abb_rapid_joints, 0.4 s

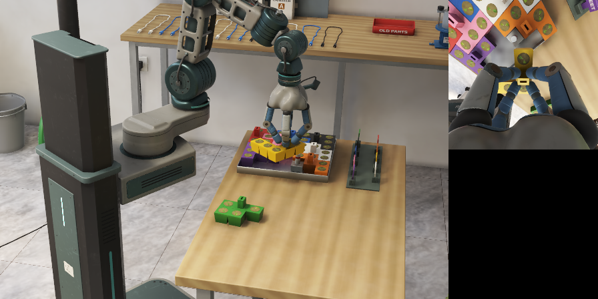R joints -3 75 2 120 0 58 69, 320 -280 928, 0 0 -100, -78 -63 0, 21, tips 0 -20 158, 21 0 157, 0 21 157, -20 0 158. Torso joints 538. Base. Camera -1010 -1463 1740, 61 66 -43, 73 -68 1
MoveAbsJ [-3.4,75.5,1.5,120.5,0.0,57.9,69.2], vmax, fine, tool0;
g_MoveTo 21.4;
Set_thumb [0.0,-19.8,157.7];
Set_index [20.6,0.0,156.9];
Set_middle [0.0,20.6,157.4];
Set_ring [-20.3,0.0,157.5];
Set_torso [537.7];
Set_base [0.0,0.0,0.0];

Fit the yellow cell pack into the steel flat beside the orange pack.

MoveAbsJ [-4.9,73.6,5.2,117.0,0.0,57.8,102.9], vmax, fine, tool0;
g_MoveTo 6.8;
Set_thumb [0.0,-13.0,154.7];
Set_index [12.8,0.0,153.7];
Set_middle [0.0,10.6,152.7];
Set_ring [-10.4,0.0,152.8];
